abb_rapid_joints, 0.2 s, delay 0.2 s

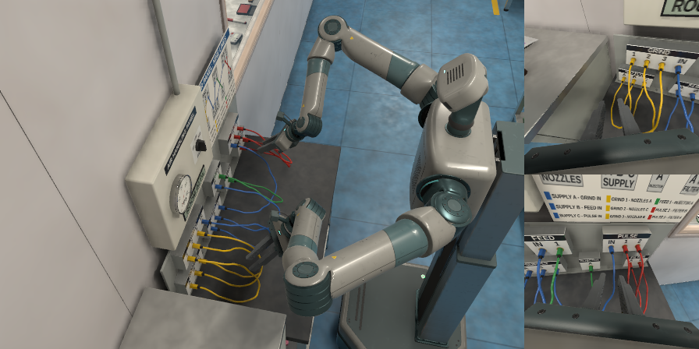R joints 106 28 -126 122 43 -78 -58, 662 -176 233, 68 -18 -71, -25 -97 0, 30. L joints 104 47 -124 136 39 -91 -55, 582 320 233, 62 34 -71, 48 -88 0, 30. Torso joints 786. Base. Camera 324 1038 1515, 18 -63 -75, -97 -23 -4
T_ROB_R: MoveAbsJ [106.3,28.3,-125.6,122.5,43.2,-78.1,-57.8], vmax, fine, tool0;
T_ROB_R: g_MoveTo 29.6;
T_ROB_L: MoveAbsJ [103.6,47.5,-124.1,136.0,39.4,-91.1,-55.1], vmax, fine, tool0;
T_ROB_L: g_MoveTo 29.5;
Set_torso [785.9];
Set_base [0.0,0.0,0.0];

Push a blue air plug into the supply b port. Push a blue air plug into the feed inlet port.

T_ROB_R: MoveAbsJ [105.0,42.9,-125.7,133.0,40.4,-87.5,-54.8], vmax, fine, tool0;
T_ROB_L: MoveAbsJ [103.4,47.2,-124.2,135.9,39.4,-91.4,-54.9], vmax, fine, tool0;
Set_torso [787.0];
Set_base [0.1,0.0,0.0];
